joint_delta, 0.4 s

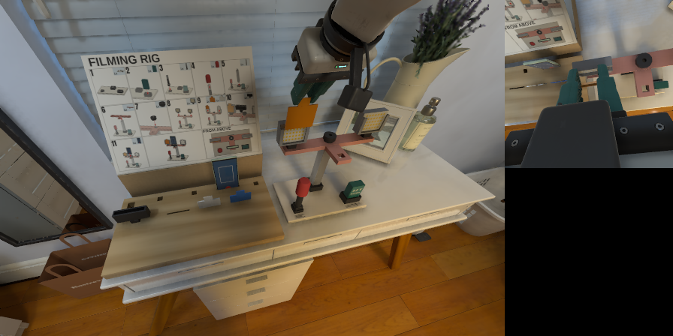R joints 42 110 -81 98 -93 70 -136, 888 126 1100, 55 17 -82, 30 -96 0, 23. Torso joints 330. Base. Head 4 44. Camera 524 200 1255, 71 5 -70, 7 -100 0

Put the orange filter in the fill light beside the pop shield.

R491497493483496498491477 B500500500 E500500
